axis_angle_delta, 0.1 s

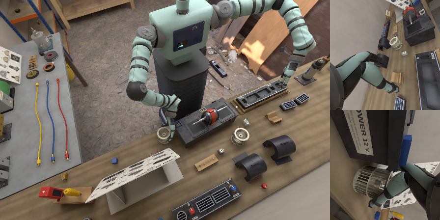R 390 -315 60, 2 -71 -71, 100 4 -1, 81, tips 13 -11 103, 18 89 104, 3 90 105. L 472 381 241, 0 0 -100, -64 77 0, 70, tips 12 2 105, 18 -81 105, 3 -81 105. Base. Camera 810 -424 992, -52 16 -84, 41 91 -8

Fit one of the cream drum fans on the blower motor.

right thumb: 0.0 0.2 0.1; index: 0.0 -0.1 0.1; middle: 0.0 -0.5 0.0
left position: 0.0 0.0 0.0; rotation: 0.97 -0.24 -0.07 0.1; middle: 0.0 0.0 0.0
base: 0.0 0.0 0.0
